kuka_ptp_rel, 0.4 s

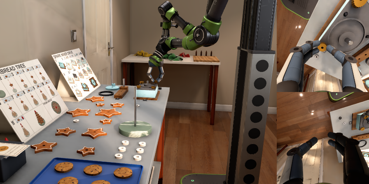R joints 25 -3 132 -45 -112 -121, 346 -427 1163, 3 -4 -100, 29 96 -3, 27, tips 0 -23 145, 12 21 146, -12 21 146. L joints -56 19 67 -39 -79 -95, 417 -168 944, -2 -2 -100, 92 40 -2, 16, tips 0 17 145, 12 -15 146, -12 -16 146. Torso joints 836. Base. Camera 445 1555 1302, 4 -97 -25, -100 -5 1

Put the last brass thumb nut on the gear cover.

R: GRIP(27.0)
L: PTP_REL {A1 -0.04, A2 0.02, A3 -0.50, A4 -0.06, A5 0.35, A6 0.34}
L: GRIP(1.1)
